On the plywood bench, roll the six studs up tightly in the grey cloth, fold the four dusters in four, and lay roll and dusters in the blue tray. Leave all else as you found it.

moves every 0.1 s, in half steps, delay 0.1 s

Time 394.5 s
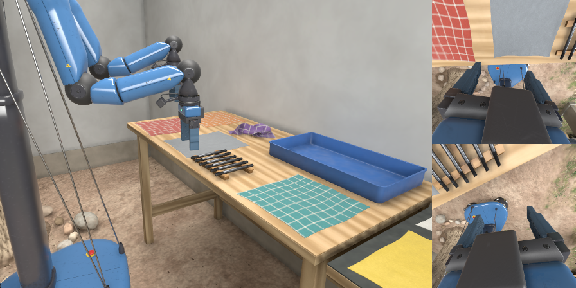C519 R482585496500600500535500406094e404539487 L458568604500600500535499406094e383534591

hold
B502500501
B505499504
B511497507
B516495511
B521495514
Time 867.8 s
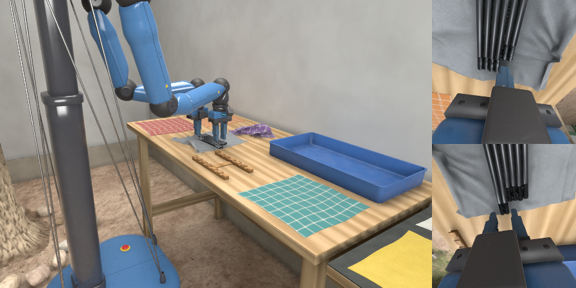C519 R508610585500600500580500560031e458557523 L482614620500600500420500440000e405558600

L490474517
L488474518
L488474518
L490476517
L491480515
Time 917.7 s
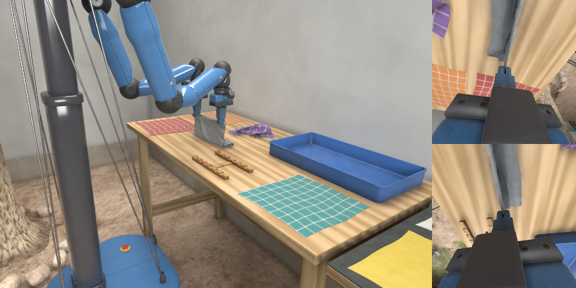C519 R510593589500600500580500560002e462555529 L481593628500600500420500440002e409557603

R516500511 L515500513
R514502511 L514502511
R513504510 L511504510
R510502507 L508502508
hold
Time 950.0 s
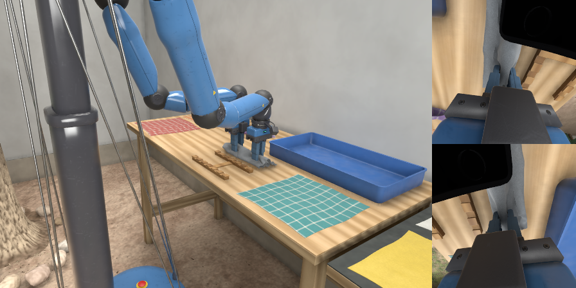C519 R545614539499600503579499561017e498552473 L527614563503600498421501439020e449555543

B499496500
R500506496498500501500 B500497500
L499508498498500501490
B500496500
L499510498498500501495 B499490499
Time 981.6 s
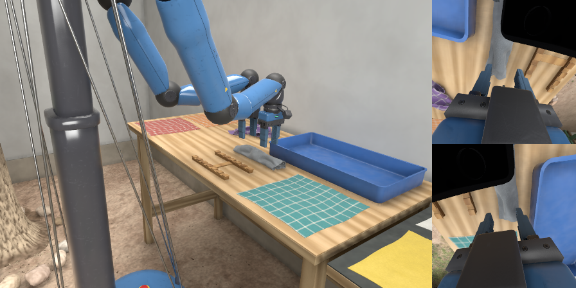C519 R555598537499600503579499561050e507549472 L536598561502600497420500439050e460551539

hold
hold
hold
hold
hold
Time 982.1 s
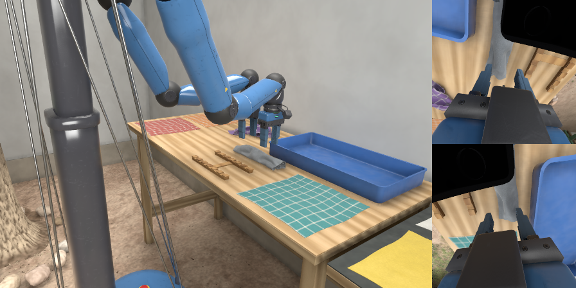C519 R555598537499600503579499561050e507549472 L536598561502600497420500439050e460551539

hold
hold
hold
B500501500
B500507500
B501515500
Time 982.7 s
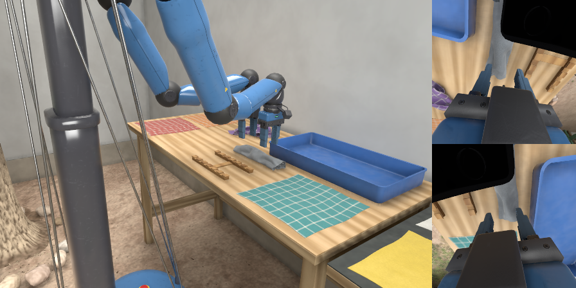C519 R555598537499600503579499561050e507549472 L536598561502600497420500439050e460551539

B501523500
L496500506499500498500 B501531501
B501538501
L497500503 B502544500
B502549500
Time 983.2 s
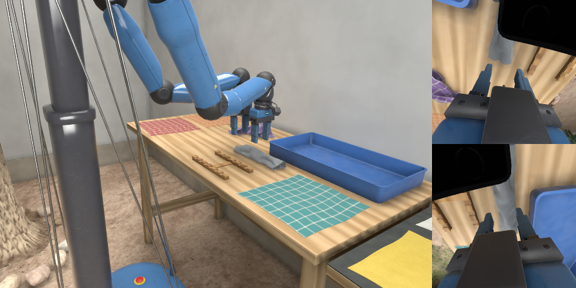C519 R546598551499600503579499561050e500549485 L528598575502600497421500439050e452551552

L500500500 B502554500
B502558500
B502561501
B502562501
B502563501
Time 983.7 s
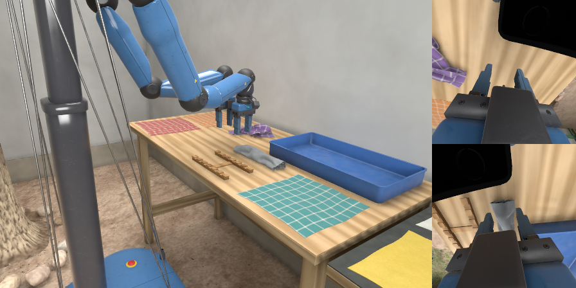C519 R532599575499600503579499561050e484549511 L514598599502600497421500439050e437551578

B502563500
B502561500
B502557501
B502554501
B502549500
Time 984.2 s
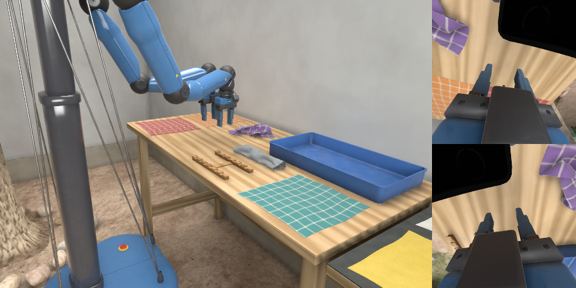C519 R514598605499600503579499561050e467549541 L496598629502600497421500439050e419551607

B502544500
B501537501
R501500497501500502500 B501530500
B501523500
B501515500
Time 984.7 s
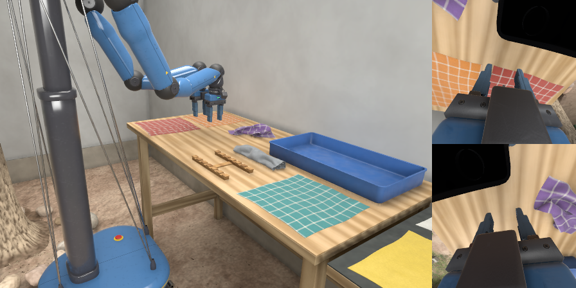C519 R502598626498600503579500561050e455549560 L484598650503600497421500439050e408551627

B500506500
hold
hold
hold
hold
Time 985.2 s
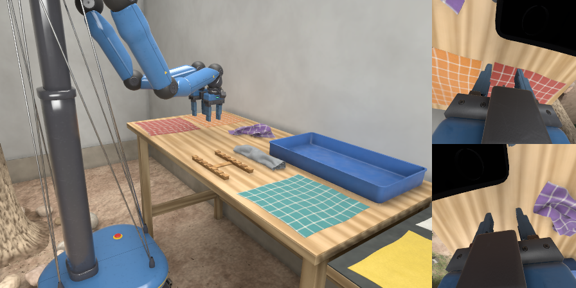C519 R501599628498600503579500561050e453549564 L483598652502600497421500439050e406551630

hold
hold
hold
hold
R494500501 L493500503
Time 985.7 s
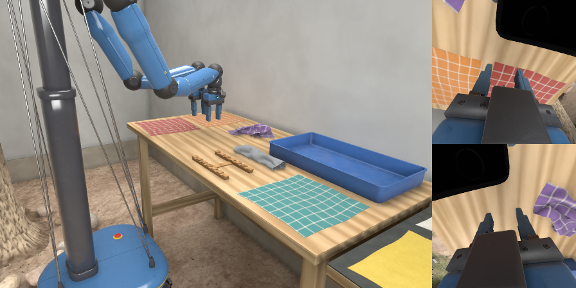C519 R501599628498600503579500561050e453549564 L482598652502600497421500439050e406551630

R486502504 L483502512
R481504506500502500500 L478504519500502500500
R480504509500502500497 L473504523500502500497
R475504509500502500500 L469506524500502500500
R473506508 L466506526
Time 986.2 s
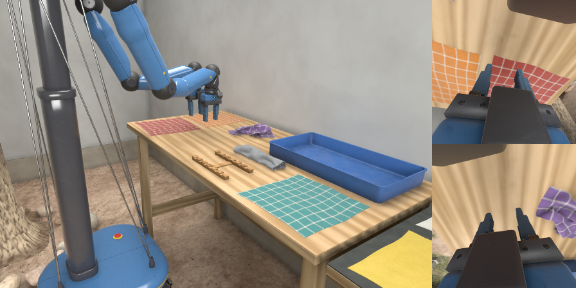C519 R497599630498600503580500560050e452549564 L477599656503600497420500440048e402553631

R469508509500502500500 L462506528501502502500
R468506512499504498500 L459506531503504501500
R464506513497504499500 L454510535
R463508514498504501497 L453508538501502502496
R460510513 L451508537501504502500
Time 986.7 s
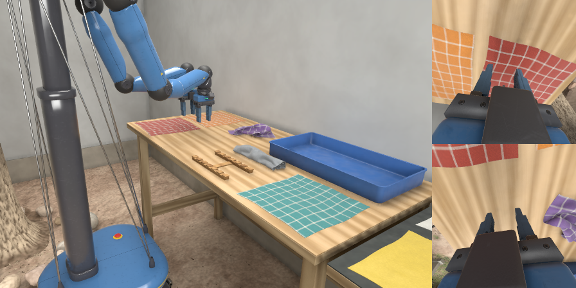C519 R488601633499600502581500558044e448550564 L466601665502600498419500442043e395556631

R462510512500502500500 L451510539
R460508513500504500500 L450510540500504500500
R459508516500504500496 L450508540501504502497
R459508516500504500500 L447510539503504501500
R460508513 L448508540
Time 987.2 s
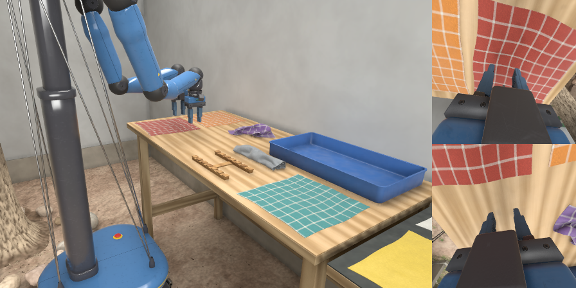C519 R476604637499600502583500555040e443551564 L452604676501600498417500445040e387558632

R460508513499504498500 L450510540501502502500
R460508513 L451508539501504502500
R461508515500502500500 L451508537
R463508514500504500496 L452508536501504502496
R466508513 L456508534
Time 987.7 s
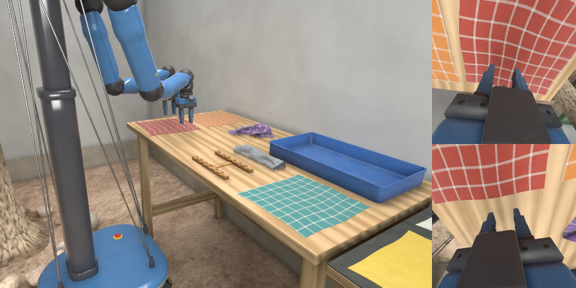C519 R466606641500600501585500553040e439552565 L439606686501600499415500447040e381559632

R465508511500502500500 L458508534502502499495
R469506509498502501500 L461506530502502499500
R472506510498502501500 L464506527501504502500
R476504510500502500500 L469506524
R477504508500502500500 L475504522
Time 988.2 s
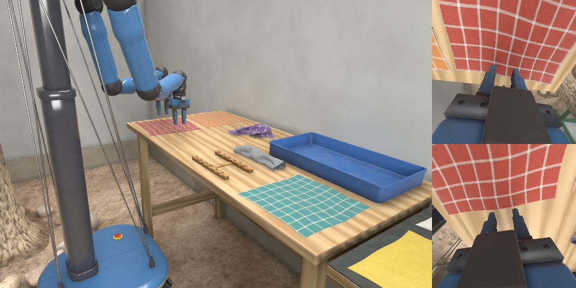C519 R457609644500600500586500551036e436551567 L427609695500600499413500450035e379559633

R481504506 L478504519
R485502506500502500497 L481504512502502499500
R493500503500502500497 L490500507
L496500502501500502500
L500500500
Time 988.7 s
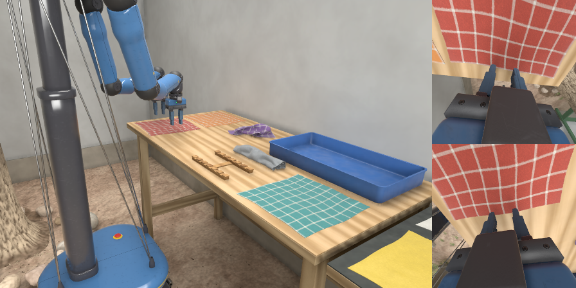C519 R453609646500600500587500549036e435551568 L423609699501600500413501451035e377559633

hold
hold
hold
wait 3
L498498501
hold
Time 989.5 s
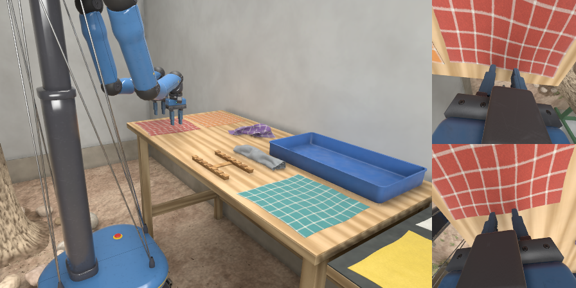C519 R453609645500600500587500549033e435551568 L423610699500600500413500451035e378559634

hold
hold
R499504498 L500504500
R497508499 L499510498
R497512499 L499512498
R497514499 L499514498
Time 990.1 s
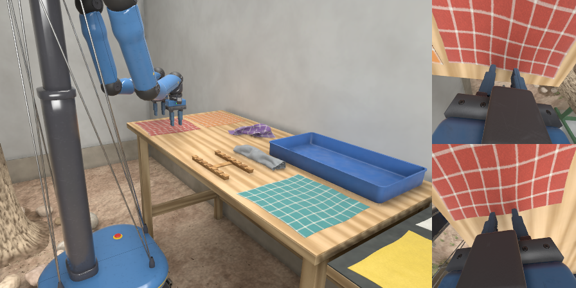C519 R453611645500600500587500549033e435551568 L422611699500600500413500451035e378559633

R497516499 L498516501
R496518500 L498518501
R496518500 L499516498
R497516499 L499516498
R500514500 L499516498
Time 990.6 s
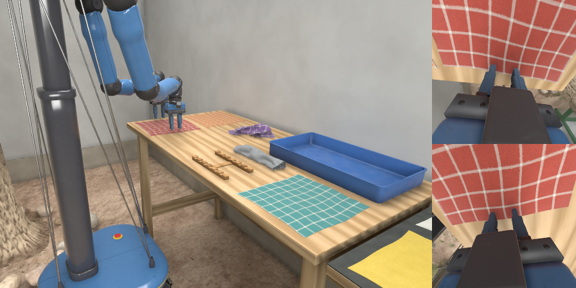C519 R452616645500600500587500549033e434551568 L422615699500600500413500451035e377559633

R500512500 L500512500
R498510501 L500510500
R498510501 L500510500
R500508500 L499508498
R500504500 L500504500
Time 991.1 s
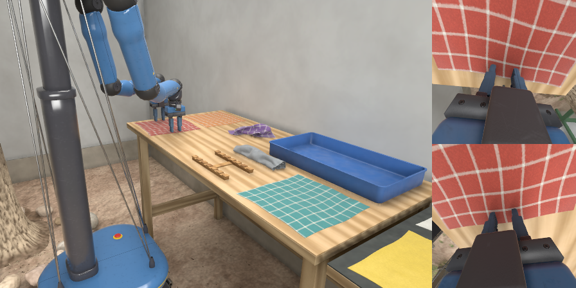C519 R452619645500600500587500549033e434551568 L422619699500600500413500451035e377559633

R499504498 L500504500500500500497
hold
hold
L500504500500500500508
hold
hold
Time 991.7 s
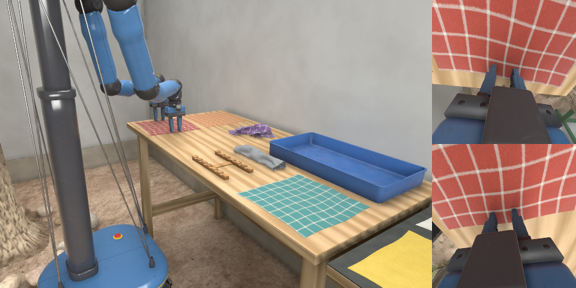C519 R452619645500600500587500549033e434551568 L422619699500600501413500451032e377559633

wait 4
R500504500500500500494 L498504501498500501494
hold
hold
L500504500500500500500
hold
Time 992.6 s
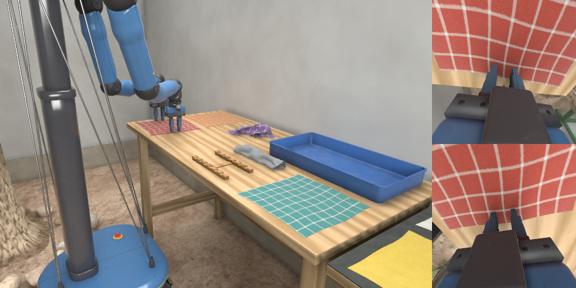C519 R452619645500600500587500549027e434551568 L422619699500600500413500451027e377559633

hold
R501504497500500500495 L500504500500500500495
hold
R500504500
R500504500500500500493 L500504500498500501493
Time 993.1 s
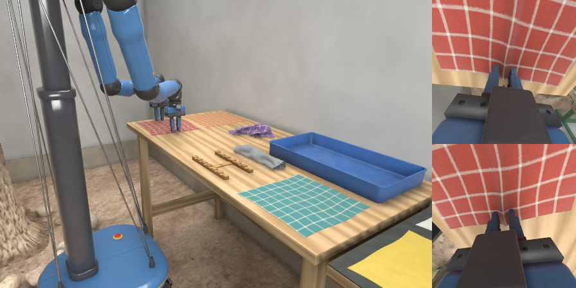C519 R452619645500600501587499549022e434551568 L422619699500600500413500451022e377559633

hold
hold
hold
R501504497500500500496 L500504500500500500495
hold
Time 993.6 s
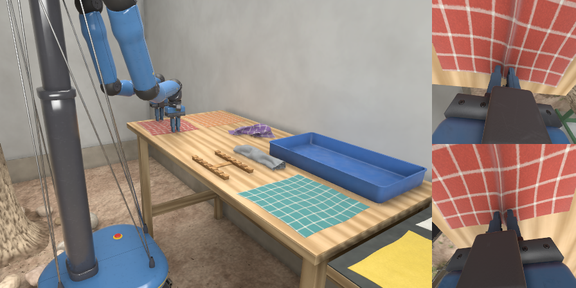C519 R452619645500600501587499549012e434551568 L422619699500600500413500451011e377559633

hold
R500504500498500501494 L500504500500500500494
R500504500498500501494 L500504500500500500494
hold
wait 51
R501498497 L500500500
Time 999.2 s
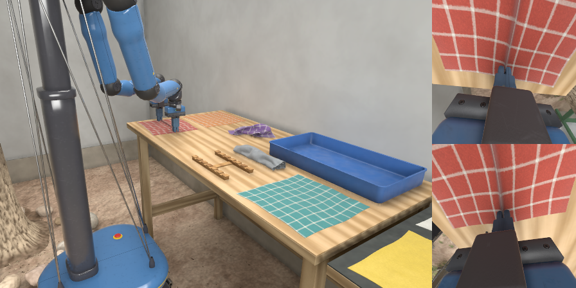C519 R452619645500600500587500549003e434551568 L422619699500600500413500451002e377559633

R501492497 L500494500499500498500
R500486500502500499500 L500486500
R500480500501500497500 L498480501501500497500
R499476498501500497500 L497476499
R499476498501500497500 L500474500503500497500
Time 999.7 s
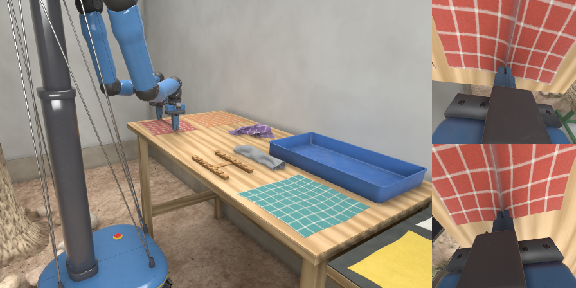C519 R452615645501600501587499549003e434552567 L422616699501600500413501451002e377559633

R499474498501500497500 L500472500
R500474500501500497500 L500472500501500497500
R500474500500500496500 L501474502501500497500
R500474500502500495500 L500474500503500497500
R502472499503500497500 L500472500503500497500
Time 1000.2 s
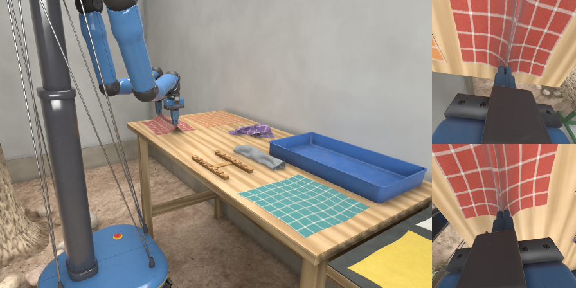C519 R452608645504600503587495549003e433552566 L422608699504600502413505451002e376559632

R502472499503498497500 L499472498503500497500
R504470500502498495500 L500470500502498495500
R507468501501498493500 L502468499502498495500
R507466501504498494500 L502466499504498494500
R507464501504496494500 L502466499506496493500
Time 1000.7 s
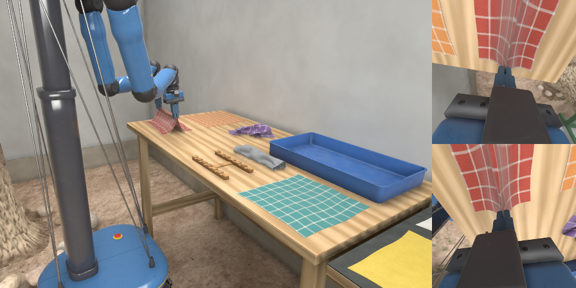C519 R453600645509599506586490550003e433553565 L422600699509599505414510450002e375560631

R509466500503496492500 L501466497503496492500
R509466500503496492500 L501466497503496492500
R510468502503496492500 L502468499504496494500
R512470503504496494500 L504470498504496494500
R512474503504494494500 L503474497504494494500
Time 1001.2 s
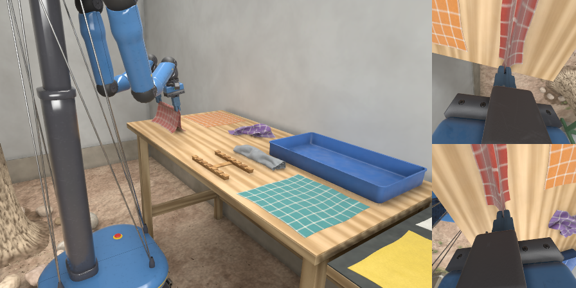C519 R455590646515598510583482553003e432553564 L423591698515598509417518447002e374560629

R513480501504494494500 L500478496505494496500
R512484501503494497500 L502484495503494497500
R512488503501494497500 L503488497501494497500
R515492504501494497500 L503492497501494497500
R517496504501492497500 L502496495502492499500
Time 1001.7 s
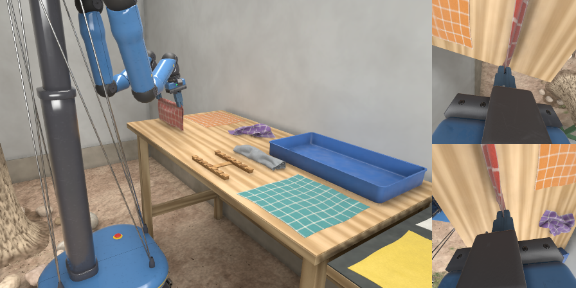C519 R459586647518597513579477557003e433553564 L424586697519597513421523443002e373560628

R521496504502490499500 L503498492502490499500
R523496503502488499500 L504496489502488499500
R526498504499486498500 L503496486502486499500
R528498505499486498500 L502498484499484498500
R529496507502484499500 L503498481499484498500
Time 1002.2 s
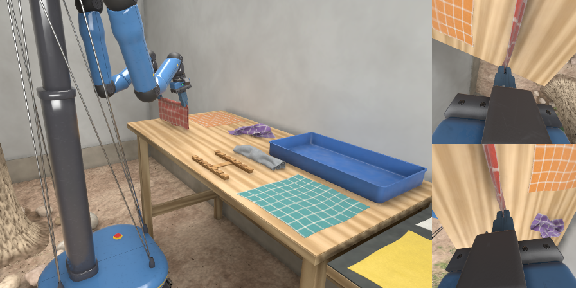C519 R465585648518597516572476565003e435552565 L424585694518597516428524435002e372560625

R532498508502482499500 L503498481502482499500
R532498508500482500500 L505498481502480499500
R534496507501482497500 L506498478500480500500
R534496509501480497500 L505498476500480500500
R533498512500478500500 L505498476502480499500
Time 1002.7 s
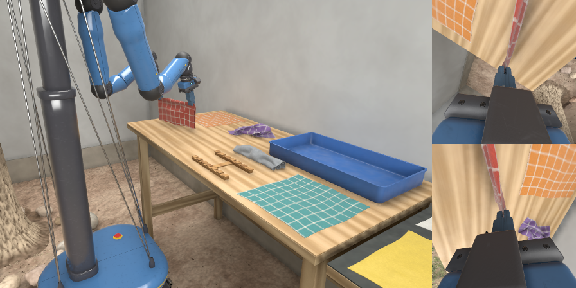C519 R473584650516597520561475575003e439551566 L425585689516597519440525424002e370561622

R532498512500478500500 L507498475502480499500
R531498511502480499500 L508498474500480500500
R531498511502480499500 L508498474500480500500
R531498511502480499500 L508498473500480500500
R529496511502482499500 L508498473500480500500
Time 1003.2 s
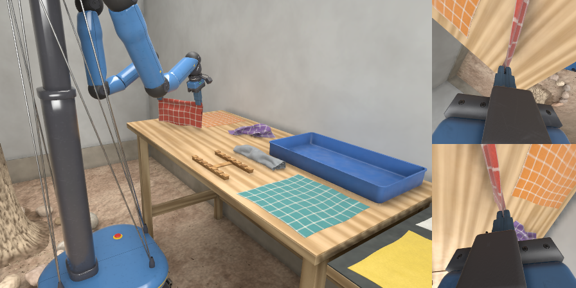C519 R483584654511597523542474587003e444549569 L428584682512597523457526413002e368561619

R525498511500482500500 L508500474500482500500
R525500511499482498500 L509500476500482500500
R523498512501484497500 L508498479500484500500
R519498509502486499500 L509498481500486500500
R517498508500486500500 L507500482500486500500
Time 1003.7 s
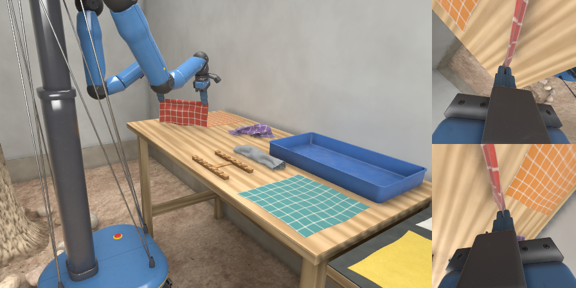C519 R489584657508596525528474592003e449545573 L430584675508597525471526408002e367561618

R514498507500488500500 L508500483500488500500
R511498506500490500500 L505500487500490500500
R506498504 L503500492
hold
R500500500
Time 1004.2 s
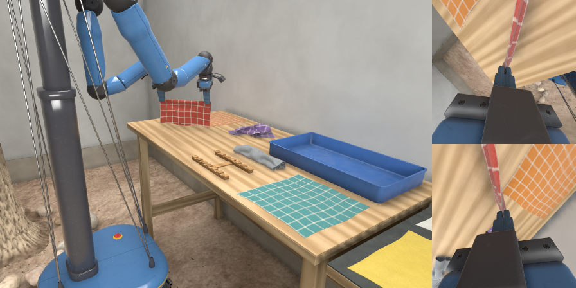C519 R493584658505597526519474595003e452543575 L432584671506597525481526405002e367561618

hold
hold
hold
hold
R499504498 L499502498
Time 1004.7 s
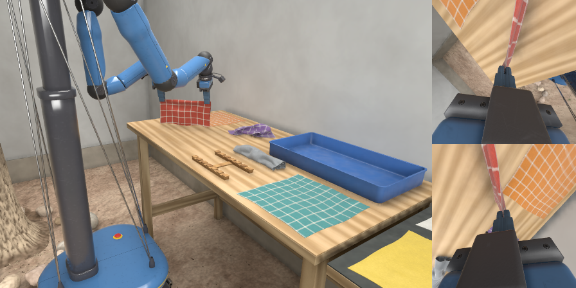C519 R493584659505596526519474595003e452543575 L432584671506597525481526405002e367561618

R498508496 L498506496
R499512494 L498512495
R499512494 L498514495
R499514492 L497516493
R499516492 L498516490
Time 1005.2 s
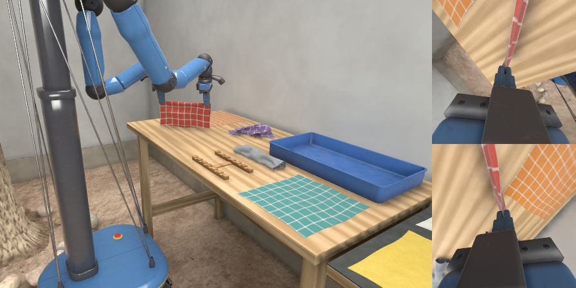C519 R492587657505596526519474595003e451544574 L432587670506597525481526405002e366561617

R498514490 L498514490
R498512490 L496512491
R499510487 L498510490
R499508487 L497508488
R498508486 L495506485
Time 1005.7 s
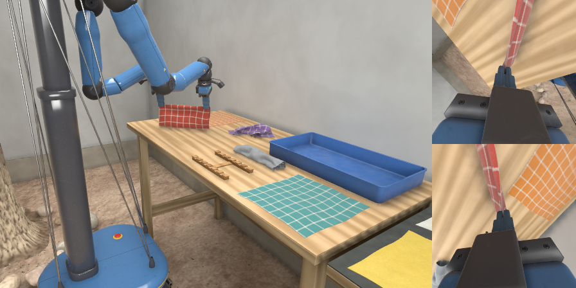C519 R492590654505596526519474595003e450546571 L431590668506597525481526405002e363561616

R497506484 L495506483
R496504482 L495506483
R496506482 L496506482
R496508480 L496506482
R496508482 L495508483
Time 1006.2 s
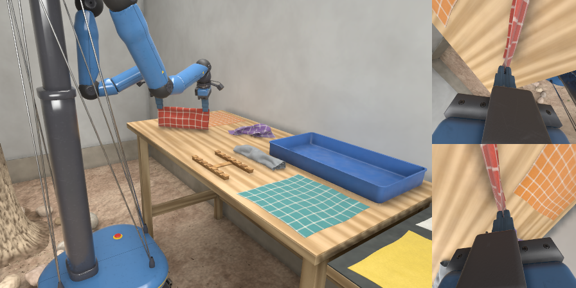C519 R491592650505596526519474595003e448549567 L430592663506597525481526405002e359560614

R496510482 L494510481
R496510482 L494510481
R496512480 L496512480
R496514480502500499500 L496514480502500499500
R496516480 L494516481
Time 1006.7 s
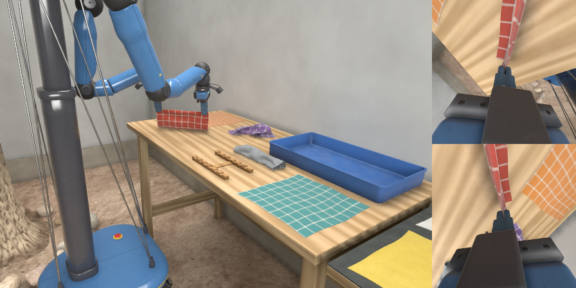C519 R490595645505596526519473595003e446551562 L429595658506597526481526405002e355560613

R495518478502500499500 L494516481502500499500
R496518480504500498500 L495518478502500499500
R495520478 L495520478504500500500
R495520478504500498500 L495520478
R496520480 L495520478502500499500
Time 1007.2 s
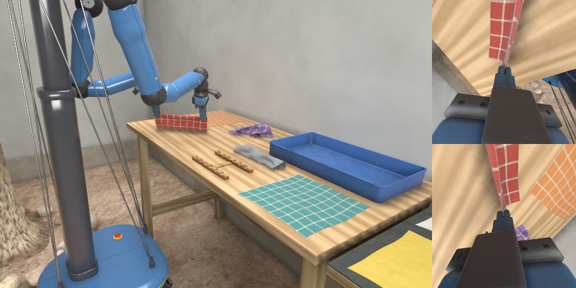C519 R488601639506596528519471594003e443555556 L428601652506596529481529406002e349559613

R495522478504500498500 L495520478504500498500
R497520477 L496520480504500498500
R497520477504500500500 L495522478504500498500
R496520480504500500500 L495520478504500498500
R496522480504500498500 L496520480504500500500
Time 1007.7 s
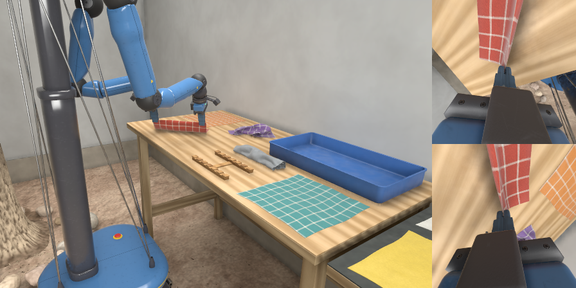C519 R487606633507594532519467593003e439557549 L426607646507595532481533407002e344558614

R496520480504500498500 L494520481504500500500
R496518480504500498500 L494518481504500498500
R496516482505500498500 L496518480504500498500
R496516482 L496516482
R496516482504500500500 L495514483504500498500
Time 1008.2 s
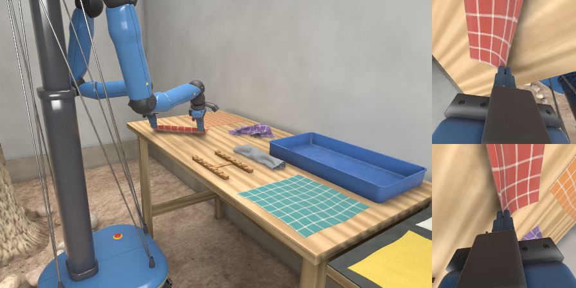C519 R486612628508593536518463591003e435559542 L425612641508593536482536409002e341557618

R496516482504500500500 L495514483504500498500
R496516482504500498500 L495516483504500500500
R496514482505500498500 L496514482504500500500
R497512484505500498500 L497512484504500498500
R498510486504500498500 L496510486504500498500
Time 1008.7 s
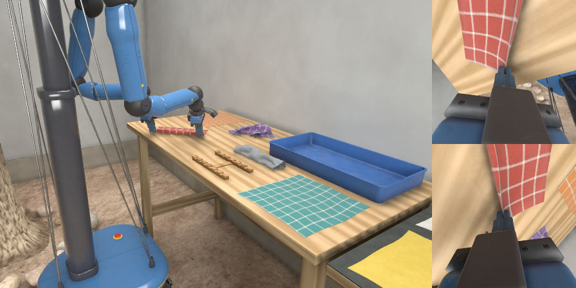C519 R485616623508591540518459590003e432560536 L424616636509592539482540410002e340557621

R498508490504500498500 L498508490504500500500
L498504495
R499500498 L499502498500500500500
L500500500
R500500500
hold
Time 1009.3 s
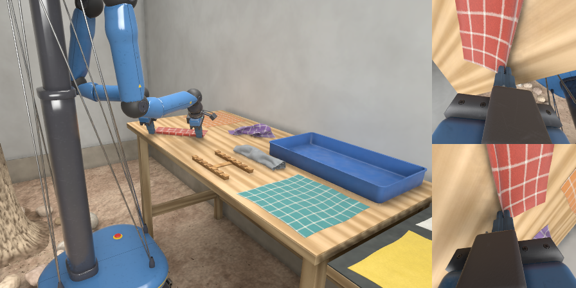C519 R484617621509590542517457589003e430561533 L424617634509591541482542411002e340557623

hold
R499500498500500500506 L499498498500500500506
R500498496500500500514 L498498496500500500514
R499496494 L498498495
R499496492500500500519 L497496493500500500519
R499496492 L499496492
R499496492 L499496492
